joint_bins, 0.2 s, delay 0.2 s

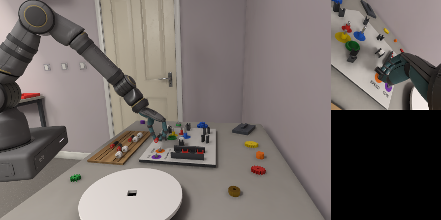R joints -4 29 8 111 -72 22 94, 538 46 61, -1 -1 -100, 94 -34 -1, 9, tips 13 30 104, 20 51 105, 5 52 105. Torso joints 581. Base. Camera 502 -658 319, 10 97 -22, 99 -11 -5

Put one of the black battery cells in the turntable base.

135 138 130 115 134 127 116 0 128 128 128 128 128 128 128 128 128 128 128 128 128
